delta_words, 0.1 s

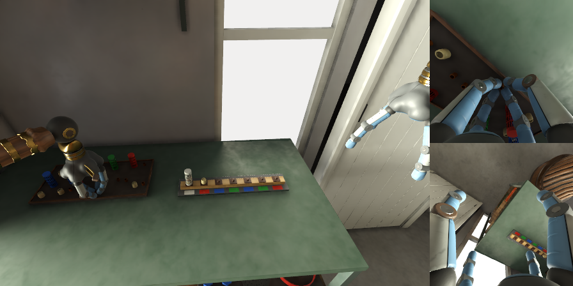R 498 359 457, 0 100 0, -99 0 10, 195, tips 0 -110 179, 109 0 179, 0 109 179, -109 0 179. L -462 632 526, 0 100 0, 9 0 -100, 20, tips 0 20 179, 13 0 180, 0 -20 179, -14 -2 181. Base. Camera 672, 0 61 79, 100 0 0

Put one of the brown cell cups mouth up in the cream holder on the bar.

R right 0 tipaway 0 L away 2 close 1t500500500i492500496m500500500r508499496 B500500500
